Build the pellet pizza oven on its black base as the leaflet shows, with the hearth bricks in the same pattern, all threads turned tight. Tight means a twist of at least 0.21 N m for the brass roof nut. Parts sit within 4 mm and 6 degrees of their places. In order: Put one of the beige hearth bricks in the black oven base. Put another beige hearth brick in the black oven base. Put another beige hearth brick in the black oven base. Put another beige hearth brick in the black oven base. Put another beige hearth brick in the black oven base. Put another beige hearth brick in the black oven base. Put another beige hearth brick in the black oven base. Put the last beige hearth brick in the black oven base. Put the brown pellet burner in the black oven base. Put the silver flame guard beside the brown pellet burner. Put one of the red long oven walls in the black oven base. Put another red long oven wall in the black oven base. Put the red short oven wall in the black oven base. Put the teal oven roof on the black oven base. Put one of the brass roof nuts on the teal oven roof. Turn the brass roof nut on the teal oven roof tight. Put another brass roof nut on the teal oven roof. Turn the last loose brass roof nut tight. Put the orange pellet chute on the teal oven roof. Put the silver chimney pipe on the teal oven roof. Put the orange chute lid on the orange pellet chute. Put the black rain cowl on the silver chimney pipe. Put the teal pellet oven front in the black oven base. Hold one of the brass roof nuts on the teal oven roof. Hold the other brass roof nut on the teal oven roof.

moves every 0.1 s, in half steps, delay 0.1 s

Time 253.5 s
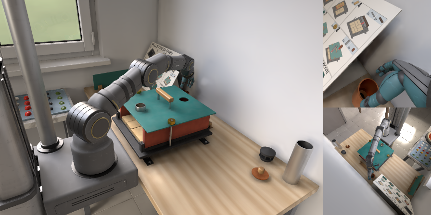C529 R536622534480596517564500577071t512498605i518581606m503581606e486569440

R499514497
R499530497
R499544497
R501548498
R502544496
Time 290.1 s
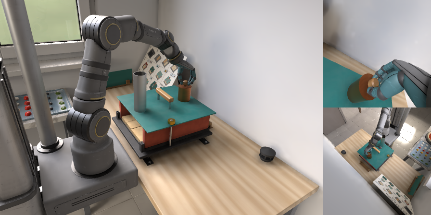C529 R530593481500600502599499517019t513523604i517556605m503553605e460530410

Rt500494500m500507500
Ri500503500
Rt499498500m500503500
R501496498
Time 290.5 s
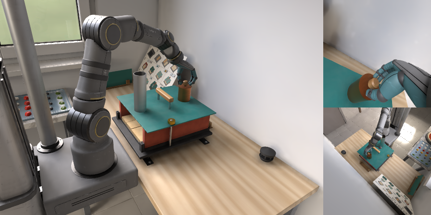C529 R530593481500600502599499517030t513518604i518561605m503560605e460530410

R501484498
R501470498
R503462499
R506462496
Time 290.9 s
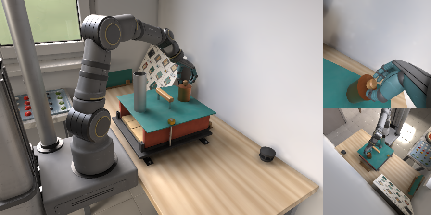C529 R530590481500600502599499517031t513517604i518561605m503561605e460529410

R528470482500502500500
R554482463500506500500t500497500i500503500m500503500
R583498441500510500500t500492500i500508500m500508500
R606510424500514500500t500486500i500514500m500513500
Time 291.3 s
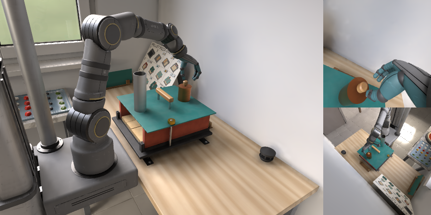C529 R536586477500600502599499515037t512515604i518564605m503564605e461529409

R618520417500516500500t500483500i500517500m500516500
R622524412500518500500i500512500
R622528412500516500500
R622528412498516499500
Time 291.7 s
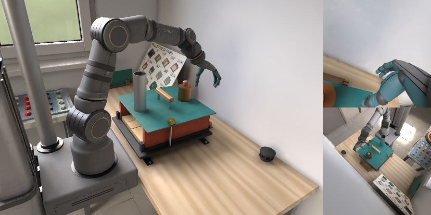C529 R555590464500600502600500506068t512499605i518580606m503580605e468531410

R622528412498516499500
R622528412498516499500
R622530412500516500500
R622530412500516500500
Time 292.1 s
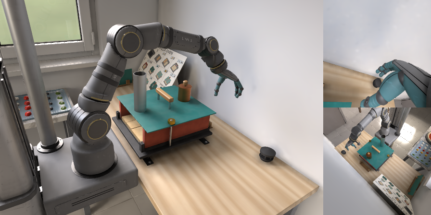C529 R574594451500600501600500497070t512498604i518580605m503580605e478537413

R622530412500516500500
R622530412498516499500
R620538413498516499500
R614550415498516499500
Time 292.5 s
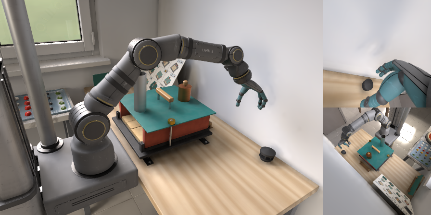C529 R593599437499600500599501489070t512498604i518580605m503580605e493547412

R603572425
R589594437
R568612451501502498500
R549622465
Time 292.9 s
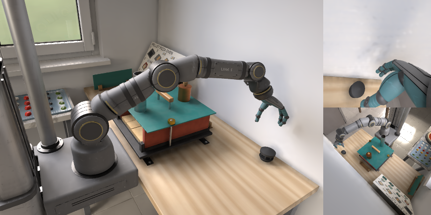C529 R608612427499600500599501484070t512498604i518580605m503580605e506564410

R529614478
R516598489
R507564494
hold
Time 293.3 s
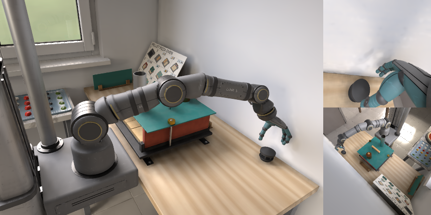C529 R612627424500600500599500484070t512498604i518580605m503580605e509571409

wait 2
R500500500
hold
R500502500
R500514500
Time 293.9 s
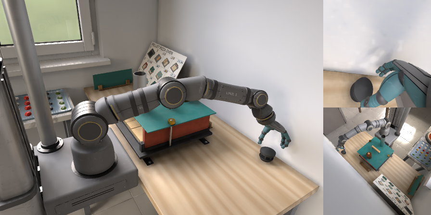C529 R612630424500600500599500484070t512498604i518580605m503580605e510573409

R498530499
R498542499
R498546499
R498542499
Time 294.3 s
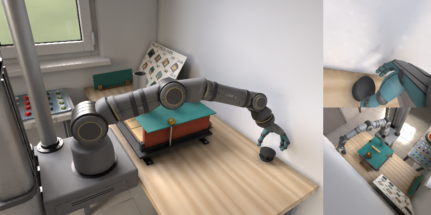C529 R612635424500600500599500484070t512498604i518580605m503580605e510574409

R498536499t500503500i500498500m500497500
R500524500t500505500i500496500m500495500
R500514500t500505500i500496500
Rt500505500i500496500m500495500
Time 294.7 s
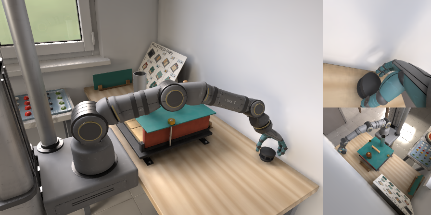C529 R612640424500600500599500484063t513501604i518578605m503577605e510576410

Rt500505500i500496500m500495500
Rt500505500i500496500m500495500
Rt500505500i500496500m500495500
Rt500499500i500496500m501500500
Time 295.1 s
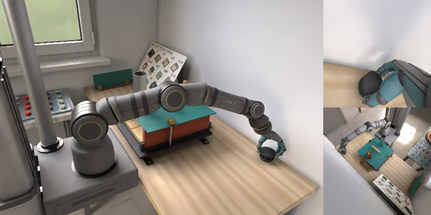C529 R612641424500600500599500484055t513505604i518573605m503572605e510576410

Rt500505500i500498500m500499500
Rt501515500i500493500m500496500
Rt501524497i500488499m500493499
Rt501525497i500486499m500492499
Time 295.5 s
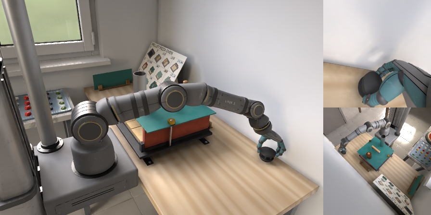C529 R612641424500600500599500484053t513506605i518572605m503572605e510576410

Rt501524496i499484498m500490498
hold
hold
hold
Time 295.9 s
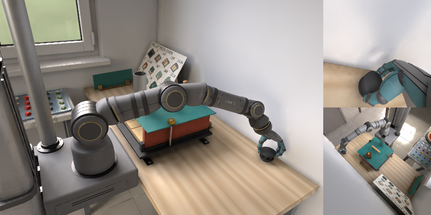C529 R612641424500600500599500484051t513508605i517572605m503571605e510576410

hold
R497498501
hold
hold
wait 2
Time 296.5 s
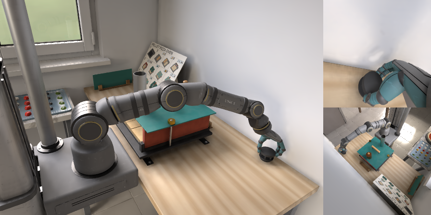C529 R611641424500600500599500484051t513508605i517572605m503571605e510576410

R500484500
R496466500
R478434505
R454410510
R424400519
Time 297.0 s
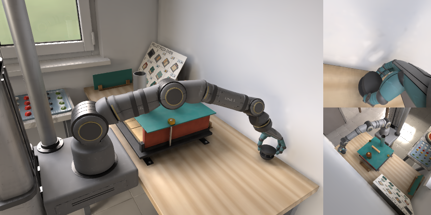C529 R611637424500600500599500484051t513508605i517572605m503571605e509573410

R401402522
R384412525
R374418527
R371422528
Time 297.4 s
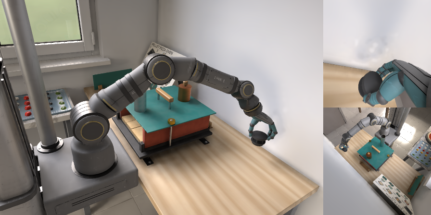C529 R595620428501600500599499484051t513508605i517572605m503571605e493548413

R371424528
R371426528
R371426528
R371426528
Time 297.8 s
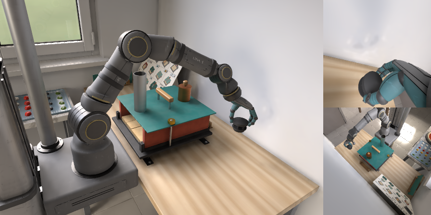C529 R578609432501600500599499484051t513508605i517572605m503571605e480537412

R371426528
R371426528
R371426528
R371424528
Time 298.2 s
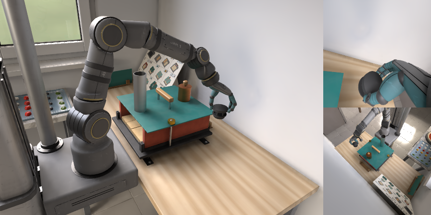C529 R555597437500600500599500484051t513508605i517572605m503571605e460527401

R373424529
R373424529
R373424529
R373424529
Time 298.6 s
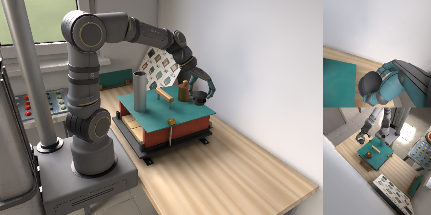C529 R534585441500600500599500484051t513508605i517572605m503571605e451526388

R373424529
R373424529
R372424531
R372424531500502500500
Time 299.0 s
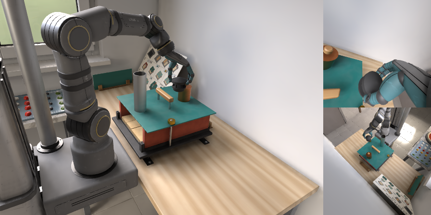C529 R517575445500600500599500484051t513508605i517572605m503571605e447526381

R372426531t500524496i500485499m501491499
R372434531
R375446530
R395476524499500502500
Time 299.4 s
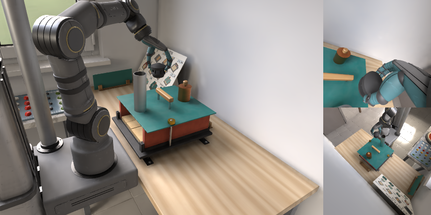C529 R494563450501600501599499483051t512508605i518572605m503571605e444527378

R422506518
R454518510
hold
hold
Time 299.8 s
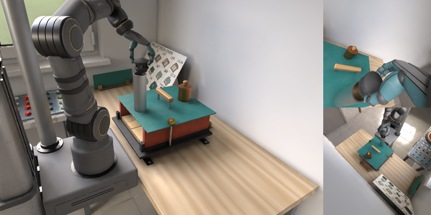C529 R482562453501600500599499483051t512508605i518572605m503571605e444527378

hold
R502500501
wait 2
Rt502524496
hold
R504500500
hold
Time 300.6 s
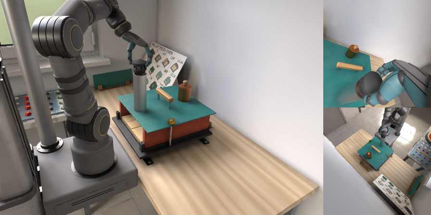C529 R481563453500600500599500483051t512508605i518572605m503571605e444527378

hold
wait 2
R503502499
R503506499
R503508499t503524496i499484498
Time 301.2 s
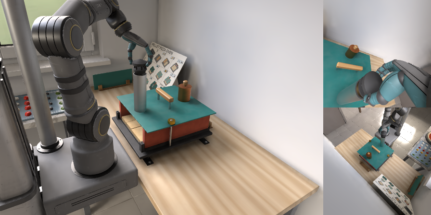C529 R481563453500600500599500483051t512508605i518572605m503571605e444527378

R503510499
R503510499
R503508499
hold
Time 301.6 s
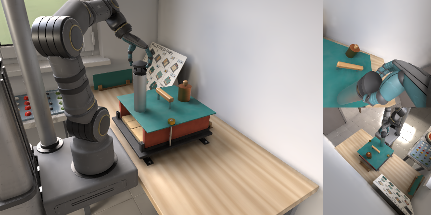C529 R481565453500600500599500483051t513508605i517572605m503571605e444527378

R502502501
hold
hold
hold
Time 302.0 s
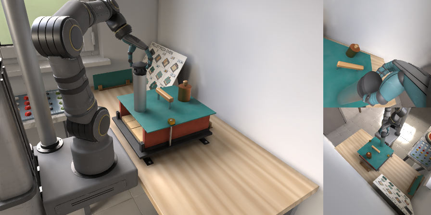C529 R481566453500600500599500483051t513508605i517572605m503571605e444527378

hold
R503506499
R503514499
hold
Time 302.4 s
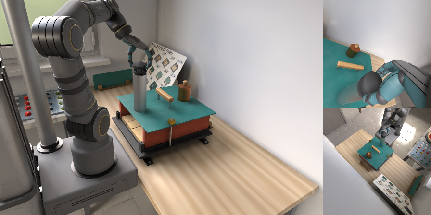C529 R481566453500600500599500483051t513508605i517572605m503571605e444527378

hold
hold
hold
hold
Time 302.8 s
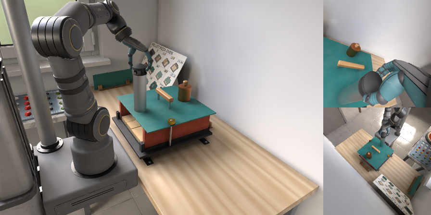C529 R481567453500600500599500483051t513508605i517572605m503571605e444527378

R502500501t500518498i500488499m501493499
Rt500506500i500496500m500498500
Rt500499500i500501500m500501500
Rt500499500i500501500
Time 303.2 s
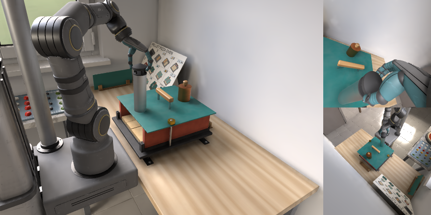C529 R481568454500600500599500483055t513505605i518573605m503572605e444527378

Rt500499500i500502500m500502500
R503500499t500498500i500502500m500503500
Rt500494500i500506500m500506500
Rt500494500i500506500m500506500
Ri500503500
hold
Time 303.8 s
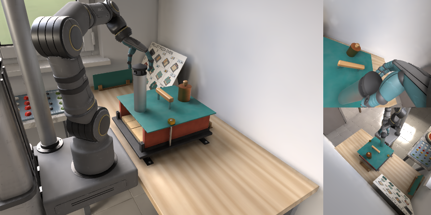C529 R481568453500600500599500483068t513499605i518579605m503579606e444527378

R503498499
R503484499t500501500
R503466499500498500500t500501500
R500432500502484496500
R499402502505468494500
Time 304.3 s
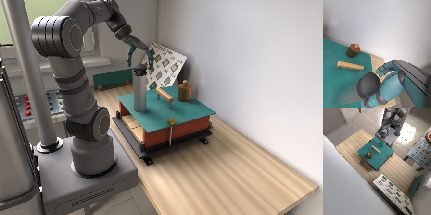C529 R481563454501600500599499485067t513500605i518579605m503579606e444527378

R496376505509448489500e504508467
R491364511513432486500t500502500i500498500m500498500e509508465
R482362525515424485500t500508500i500492500m500492500
R471372540517420486500t500511500i500488500m500488500
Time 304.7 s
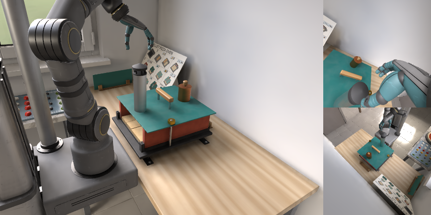C529 R480543456506600507598493517062t513502605i518576605m503577606e445528373

R456400566520420489500t500511500i500488500m500488500
R443434589522420490500t500510500i500488500m500488500
R439466608523420493500t500510500i500488500m500488500
R439484622524420495500t500510500i500489500m500489500
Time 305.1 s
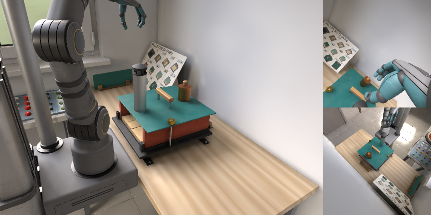C529 R472530468505598520582484556033t513515605i518561606m503561606e447528373

R449494630524418500500t500510500i500494500m500494500
R455500635523418502500t500501499i500497499m500498499
R465502638524418504500t500508498i500492498m501495499
R472506641524420506500t500501500i500499500m500499500
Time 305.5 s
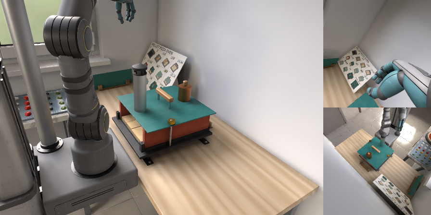C529 R463529489493595531550476583019t513522604i518553605m503554605e451526381

R479514642524420511500t500508498i500496499m500497499
R482528639523420512500t501515495i499492497m500495498
R485554627522420514500t499500500i500501500m501500500
R490582611522420514500t499495502i500505502m500502501
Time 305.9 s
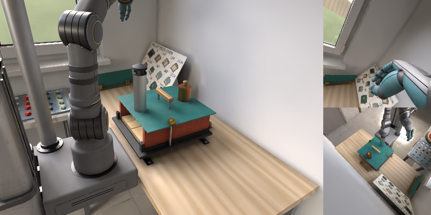C529 R459532508476591534517470594003t513533601i517546603m503550604e452526393

R496608588521420518500
R502624569520422520500
R506632546516422523500
R508630532514426522500
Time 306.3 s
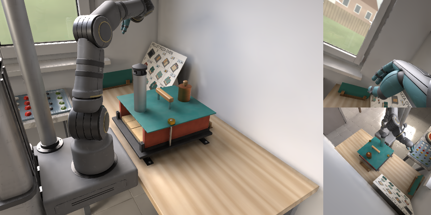C529 R456551523452584525475460588015t512525604i517553606m503553605e455532419

R508616517511434520500e549576607
R508596508507446518500
R504564502503464512500
hold
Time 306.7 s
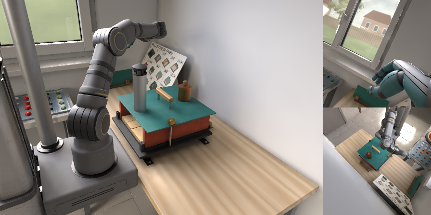C529 R456568525439578511453453575015t512525604i517553606m503553605e462543434

hold
hold
hold
hold
hold
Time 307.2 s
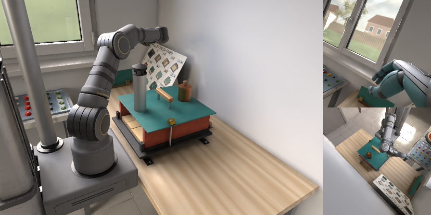C529 R456569525437577509451452573015t512525604i517553606m503553605e462545435

hold
hold
R502498496
hold
hold
R501498498
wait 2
B500503500
B500513500
B500526500
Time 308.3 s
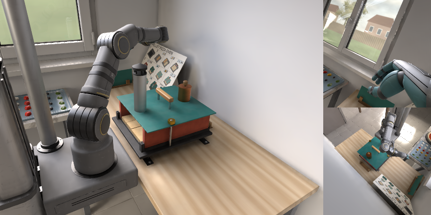C529 R456569525437577509451452573015t512525604i517553606m503553605e461545437

B500540500
B500550500
B500559500
B500563500
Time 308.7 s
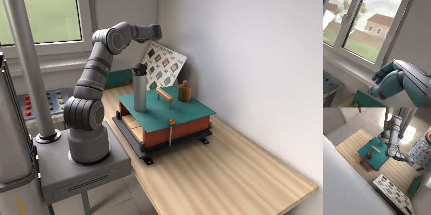C529 R445569543437577509451452573015t512525604i517553606m503553605e451544453

B499565500
B499563500
B500559500
B500551500
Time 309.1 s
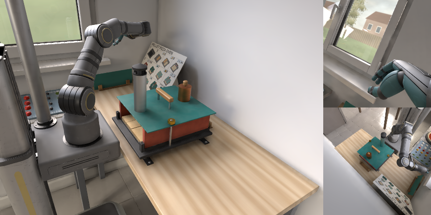C529 R431569566437578509451452573015t512525604i517553606m503553605e438544476

B500540500
B500526500
B500512500
hold
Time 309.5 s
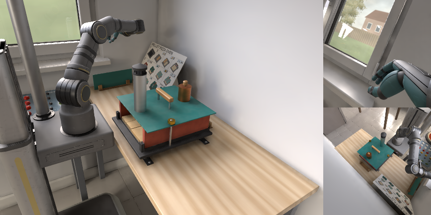C529 R425569576437578509451452573015t512525604i517553606m503553605e432544486

hold
hold
hold
hold
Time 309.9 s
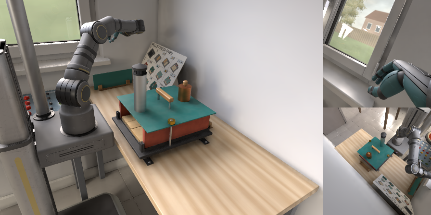C529 R426569576437577509451452573015t512525604i517553606m503553605e432544486

hold
R508524512
R515552526
R523584543
R527606552
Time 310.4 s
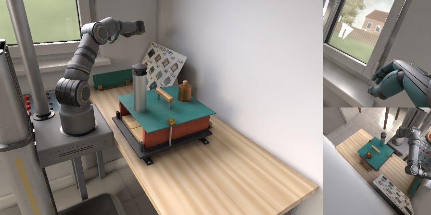C529 R427573578437577509451452573015t512525604i517553606m503553605e434549490

R531618558
R531620558502500501500
R528610554
R525596546
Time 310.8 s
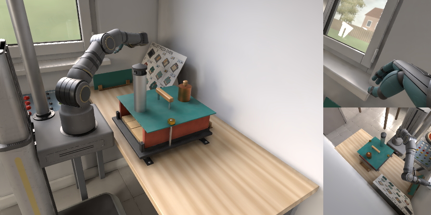C529 R430589586437577508451452573015t512525604i517553606m503553605e438560496

R522586540
R510590533
R494600524
R481592509
